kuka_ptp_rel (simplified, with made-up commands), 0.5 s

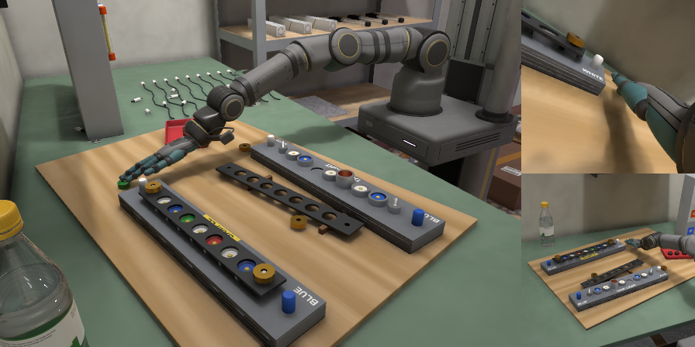R joints 7 78 25 34 -31 18 23, 778 48 -2, 27 20 -94, 96 -13 25, 25, tips 46 87 63, 22 119 83, 3 129 85. Torso joints 462. Base. Camera 909 783 411, -38 -80 -47, -90 44 -3

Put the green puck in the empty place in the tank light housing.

PTP_REL {A1 1.02, A2 -5.12, A3 -2.46, A4 9.00, A5 0.08, A6 -2.38, A7 3.33}
GRIP(24.9)
